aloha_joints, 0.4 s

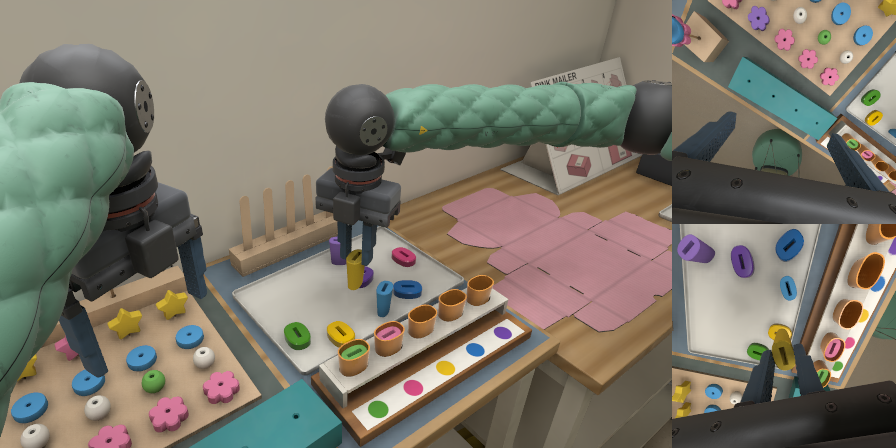R joints 81 43 -77 99 -97 97 -40, 818 -201 167, 1 0 -100, -100 -7 -1, 25. L joints 93 34 -83 90 92 -99 56, 858 125 273, 0 0 -100, 0 -100 0, 110. Torso joints 691. Camera 519 323 601, 45 -71 -54, -85 -53 -1
[1.625, 0.592, -1.444, 1.566, 1.607, -1.724, 0.980, 1.00, 1.411, 0.748, -1.344, 1.725, -1.686, 1.694, -0.691, 0.22, 0.691]

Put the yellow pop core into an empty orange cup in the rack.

[1.625, 0.592, -1.444, 1.565, 1.607, -1.724, 0.979, 1.00, 1.384, 0.840, -1.317, 1.910, -1.664, 1.714, -0.272, 0.18, 0.691]
